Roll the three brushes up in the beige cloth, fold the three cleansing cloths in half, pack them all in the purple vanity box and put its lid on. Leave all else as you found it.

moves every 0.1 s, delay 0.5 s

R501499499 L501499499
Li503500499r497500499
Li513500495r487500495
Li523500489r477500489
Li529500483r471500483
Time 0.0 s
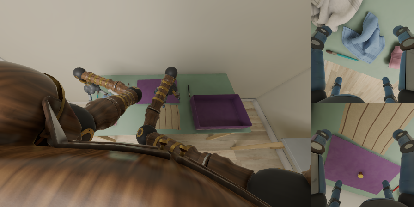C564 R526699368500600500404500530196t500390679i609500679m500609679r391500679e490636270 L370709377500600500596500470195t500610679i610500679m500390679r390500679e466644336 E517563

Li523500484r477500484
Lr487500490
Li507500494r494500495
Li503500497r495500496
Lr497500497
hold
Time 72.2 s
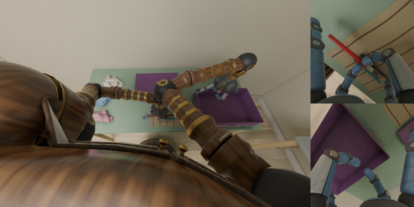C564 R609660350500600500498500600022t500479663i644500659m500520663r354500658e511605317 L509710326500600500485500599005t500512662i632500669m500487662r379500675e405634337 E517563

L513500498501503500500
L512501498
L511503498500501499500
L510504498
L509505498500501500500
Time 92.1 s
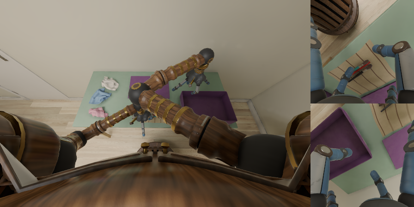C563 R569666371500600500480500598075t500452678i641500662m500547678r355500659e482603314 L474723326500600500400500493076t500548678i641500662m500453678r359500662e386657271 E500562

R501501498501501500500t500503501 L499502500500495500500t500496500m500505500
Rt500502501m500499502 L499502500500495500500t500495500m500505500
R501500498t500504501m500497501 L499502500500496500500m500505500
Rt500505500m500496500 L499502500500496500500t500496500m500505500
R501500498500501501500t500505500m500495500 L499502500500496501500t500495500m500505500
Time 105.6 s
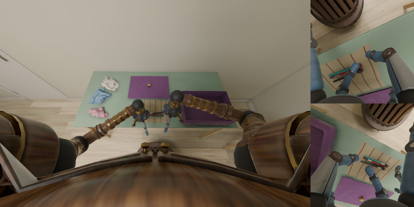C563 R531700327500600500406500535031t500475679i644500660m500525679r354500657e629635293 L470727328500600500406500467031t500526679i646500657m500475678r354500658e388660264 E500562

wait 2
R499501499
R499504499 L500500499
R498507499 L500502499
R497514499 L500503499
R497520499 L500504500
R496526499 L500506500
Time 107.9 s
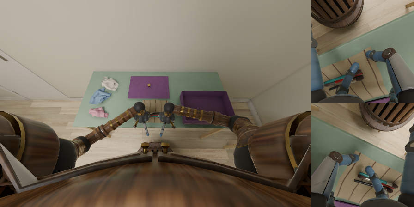C563 R525738327500600500406500535031t500475679i644500660m500525679r354500657e619646290 L471738329500600500406500467031t500526679i646500657m500475678r354500658e390662264 E500562

hold
R500502499t500499500 L500502500
Lt500501500
Rm501501500
hold
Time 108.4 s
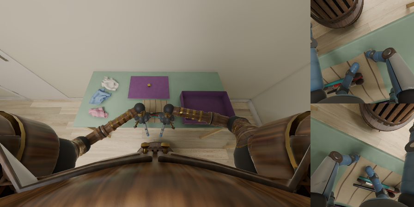C563 R524742327500600500406500535031t500475679i644500660m500525679r354500657e618647290 L471742329500600500406500467031t500526679i646500657m500475678r354500658e390662264 E500562

Rt500499501
Rt500498501m501501501 Lt500501501m499499501
Rt500501501i502500498m500499501 Lt500499501m499501501
R499502500t500503499i501500499m500494498r502500502 Lt500497499i499500501m500505498r502500502
Rt500508496i498500502m500487494r505500504 L501502500t500492496i495500504m500512494r507500506
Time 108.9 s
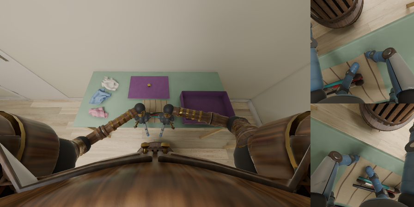C563 R524743327500600500406500535031t500475678i644500660m500525678r354500657e618647290 L471743329500600500406500467030t500525678i646500657m500475678r354500658e391662264 E500562

R499502500t500511494i494500505m500483491r508500506 L502502500t500489494i491500508m500517491
Ri492500506r508500506 Lr508500506
R499499499t500505498i491500507r508500506 L501499499i492500506m500507497r508500506
R498499499i493500505m500498499r508500505 L501499499t500508506i507500494m500488508r493500494
R498499500i493500505r508500505 L502499499t500506506m500490509
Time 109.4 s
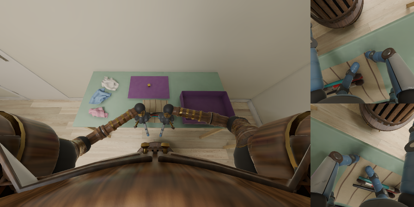C563 R524742328500600500406500535028t500477678i643500660m500524678r355500658e618647290 L471742329500600500406500467028t500524678i646500658m500476678r354500658e391662265 E500562

R498499500t500501500i496500503r508500505 L502499500t500504505m500493507
Ri497500502m500499500r506500504 Lt500499502m500500502
R498500500t500502500i499500500m500498500r506500504 L502501500t500496499i500500499m500505498r501500500
R497500500m500497500r506500504 L503502500t500492496i496500504m500512494r507500506
R497499500t500503500r507500504 L503501500t500489494i492500506m500516490r508500506
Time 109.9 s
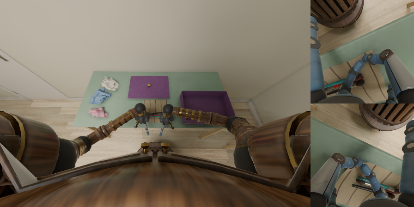C563 R523743327500600500406500535001t500487673i633500668m500508670r366500666e617647290 L472743329500600500406500467005t500515674i637500665m500490672r363500665e391662264 E500562

R498499500m500496499r507500504 L502500500i492500506m500512493r508500506
Rt500504499r506500503 Li492500506r508500506
Rm500495498 L501499499t500496498i492500506r508500505
R499499499t500504498 Li492500505r508500505
Rt500504498 Li492500505r508500505
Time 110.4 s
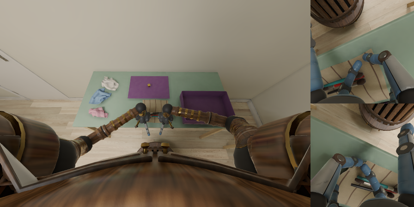C563 R522743328500600500406500535000t500488673i624500674m500507671r376500673e616648291 L473743330500600500406500467005t500513676i644500659m500488676r357500660e393663265 E500562

Rm500494497 Li492500505r508500505
Lt500502504i517500487m500495506r482500487
Rt500505498 Li519500486
R500500499 Lt500501503m500497504
Lt500498502m500502502
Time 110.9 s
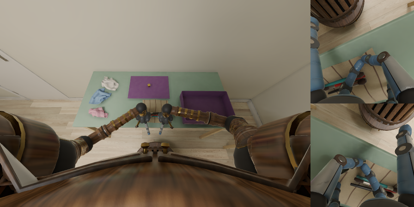C563 R522743328500600500406500535000t500489675i623500675m500507672r384500677e616648291 L474743330500600500406500467000t500509675i632500669m500494673r370500669e393663265 E500562

Rt500505497m500493496 Lt500497501m500503501
Lt500496501m500504502
Lt500495501m500506501
Lt500494500
L499504499t500492497i499500501m500510497r501500501
